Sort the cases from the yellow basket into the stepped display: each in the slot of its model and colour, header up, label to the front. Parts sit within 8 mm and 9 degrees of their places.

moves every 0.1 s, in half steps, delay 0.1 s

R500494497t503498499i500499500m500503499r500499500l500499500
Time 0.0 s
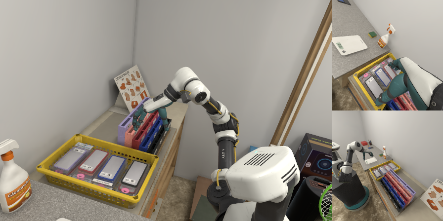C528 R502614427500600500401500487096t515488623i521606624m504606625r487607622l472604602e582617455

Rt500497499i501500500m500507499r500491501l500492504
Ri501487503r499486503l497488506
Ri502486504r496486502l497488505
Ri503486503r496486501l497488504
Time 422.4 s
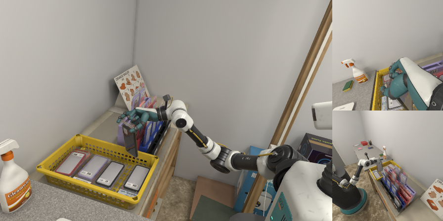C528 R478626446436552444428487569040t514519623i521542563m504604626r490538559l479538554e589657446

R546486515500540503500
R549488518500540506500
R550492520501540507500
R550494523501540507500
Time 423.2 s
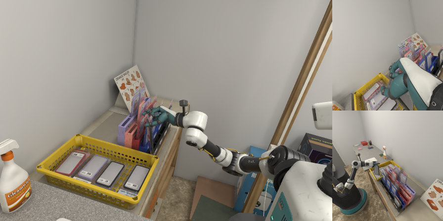C528 R497623457412546488477482596040t514519623i521542563m504604626r490538559l479538554e603662447

R528506558504538513500
R520508565503538516500
R513508569506536519500
R508508566506530519500
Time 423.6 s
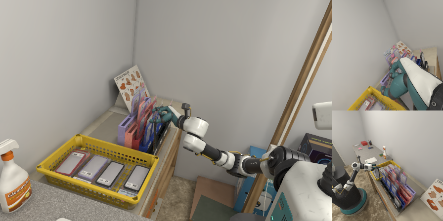C528 R503624470408537513505479598040t514519623i521542563m504604626r490538559l479538554e607664446

R504508558505526514500
R502504541504520510500
R500502524504514507500
R499498511
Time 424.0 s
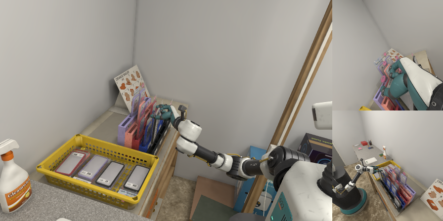C528 R504626483409526531525477594040t514519623i521542563m504604626r490538559l479538554e606666444

R501498504
hold
hold
hold
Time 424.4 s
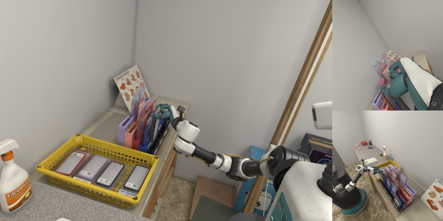C528 R504626486409524534528476593040t514519623i521542563m504604626r490538559l479538554e606666443

hold
hold
R499496496
hold
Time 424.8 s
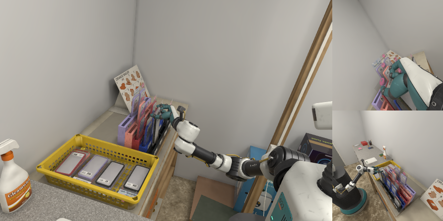C528 R504626485409524534528477593040t514519623i521542563m504604626r490538559l479538554e606666443

R499496496
hold
hold
hold
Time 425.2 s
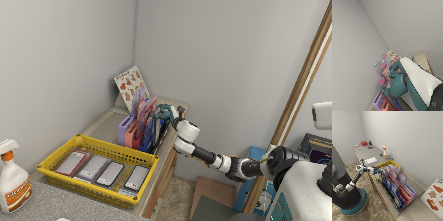C528 R504626485409524534528477593040t514519623i521542563m504604626r490538559l479538554e606666443

R499498499500500503500
R499504499501500507500
R497510497502500511500
R497510497504500513500
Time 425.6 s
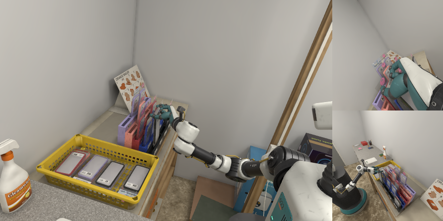C528 R503627485409522534529477593040t514519623i521542563m504604626r490538559l479538554e606667442

R497510497504500510500
R499510496
R500510497
R500508497
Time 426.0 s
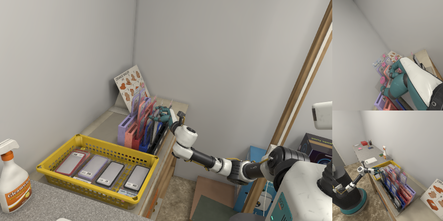C528 R503629485407515534530477592040t514519623i521542563m504604626r490538559l479538554e607669440

R500508497
R500508497
R500508497
R500508497
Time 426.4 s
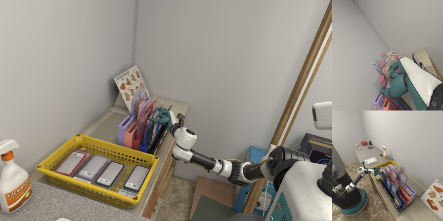C528 R503632485407516534530477592040t514519623i521542563m504604626r490538559l479538554e608670440

R500510497
R501510499
R501508499
R502508496
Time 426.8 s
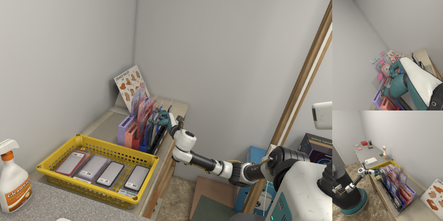C528 R503635485407516534530477593040t514519623i521542563m504604626r490538559l479538554e609670439

R499506493
R498504491499500501500
R499502496496500501500
R501504501496500501500
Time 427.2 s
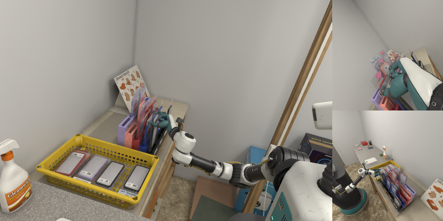C528 R503637485407515534530478593040t514519623i521542563m504604626r490538559l479538554e609671438

R503504506496500501500
R504504507494500503500
R504502507494500503500
R504502507496500501500
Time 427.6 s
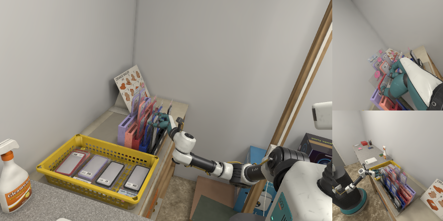C528 R503638486407516534531482593040t514519623i521542563m504604626r490538559l479538554e610671438

R504504507496500501500
R501504507496500501500
R501504507496500501500
R501506504
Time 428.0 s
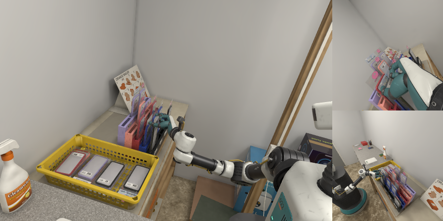C528 R503640488407516533531485594040t514519623i521542563m504604626r490538559l479538554e611669440

R503508503497500500500
R500508500
R500508500
R500508497
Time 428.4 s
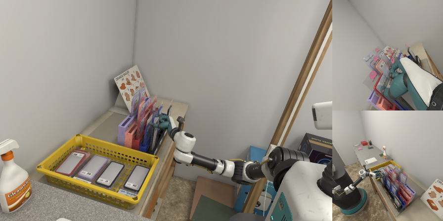C528 R504642489407516533531487594040t514519623i521542563m504604626r490538559l479538554e612669441

R502510496
R502508496
R503508497
R501508499
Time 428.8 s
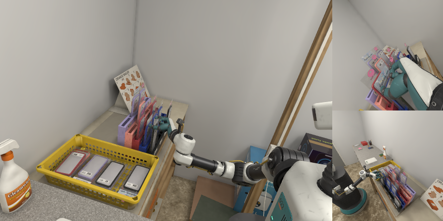C528 R504644489407516533531487594040t514519623i521542563m504604626r490538559l479538554e613670440

R500508497
R502508496
R502508496
R503510497
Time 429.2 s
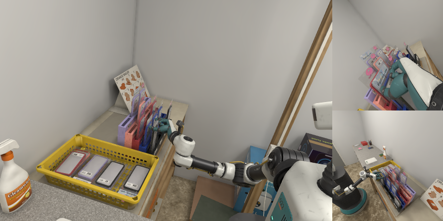C528 R504646489407516533531487594040t514519623i521542563m504604626r490538559l479538554e614670439

R501510499
R500508497
R500508497
R500508497
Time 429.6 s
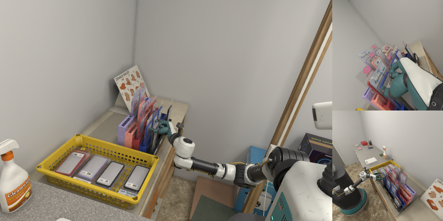C528 R504649489407516533531487594040t514519623i521542563m504604626r490538559l479538554e614671438

R500506497
R500504497
R500504497
R501504499
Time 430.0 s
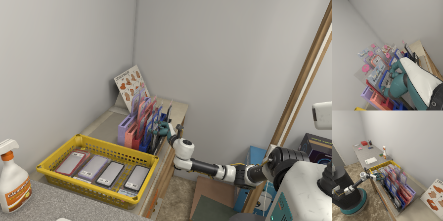C528 R504651489407516533531487594040t514519623i521542563m504605626r490538559l479538554e615672437

R500496497
hold
hold
hold
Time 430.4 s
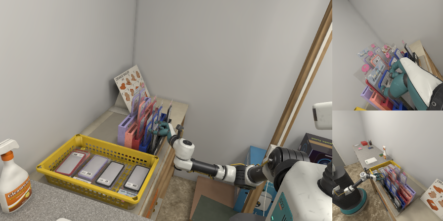C528 R504651489407516533531487594039t515519623i521542563m504605626r490538559l479538554e615672437

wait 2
Rt501495500m500506499
Rt502488500m500509498
Rt504485500m500509498
Rt502488500m500507498
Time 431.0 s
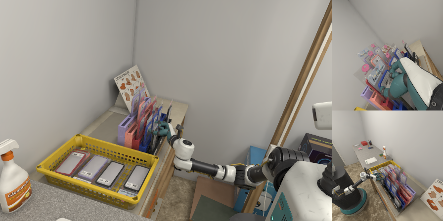C528 R504651489407516533531487594046t515515623i521542563m504610625r490538559l479538554e615672437

R501496499t499498501m500502500
Rm500499501
Rt498504501
Rt499502500
